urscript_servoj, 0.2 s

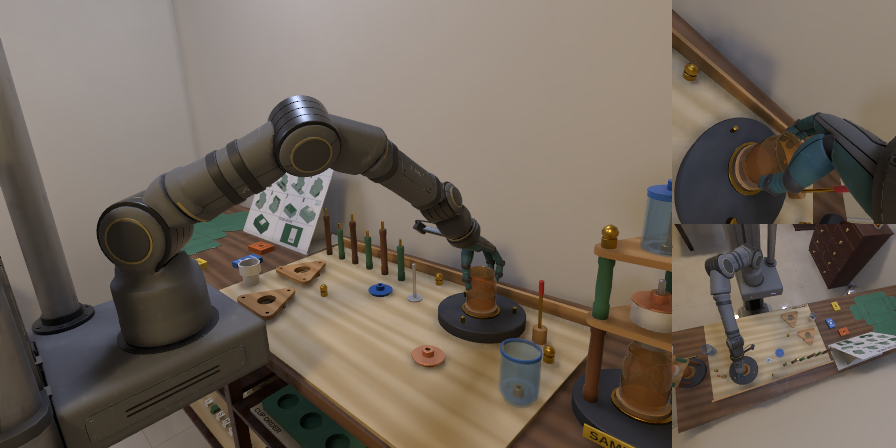R joints 44 59 35 77 -65 22 34, 621 -198 103, -1 -6 -100, 97 -23 0, 51, tips 13 8 105, 18 72 105, 3 72 105. Torso joints 568. Base. Camera -94 -618 492, 60 74 -30, 76 -65 -8
servoj([0.7668, 1.0223, 0.6192, 1.3441, -1.1292, 0.3874, 0.5911])
rq_move(93)
set_thumb([0.013, 0.008, 0.105])
set_index([0.018, 0.072, 0.105])
set_middle([0.003, 0.072, 0.105])
set_torso([0.568])
set_base([0.000, 0.000, 0.0000])

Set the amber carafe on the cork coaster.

servoj([0.7786, 0.9998, 0.6401, 1.3524, -1.1115, 0.4072, 0.5735])
rq_move(83)
set_thumb([0.013, 0.007, 0.105])
set_index([0.018, 0.074, 0.105])
set_middle([0.003, 0.074, 0.105])
set_base([0.000, 0.000, 0.0001])
